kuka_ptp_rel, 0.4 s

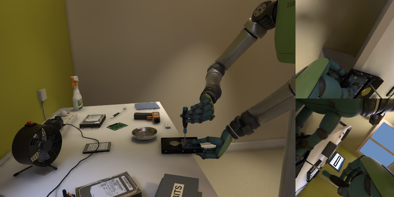R joints 28 31 -64 97 -40 -13 -8, 574 -4 135, 99 11 -13, -12 99 -6, 13, tips 13 30 126, 21 58 124, 4 58 123, -12 66 122, -27 70 109. L joints 63 15 -126 87 -9 -52 -80, 527 -25 4, 84 -54 -6, -4 -18 98, 10, tips 16 -30 126, 22 -57 124, 4 -54 121, -12 -53 120, -28 -62 109. Camera 878 607 373, -25 -94 -24, -96 27 -4

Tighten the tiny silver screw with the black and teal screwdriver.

R: PTP_REL {A1 -5.03, A2 -8.34, A3 2.67, A4 0.28, A5 -4.75, A6 -18.51, A7 -2.94}
R: GRIP(0.0)
L: GRIP(0.0)
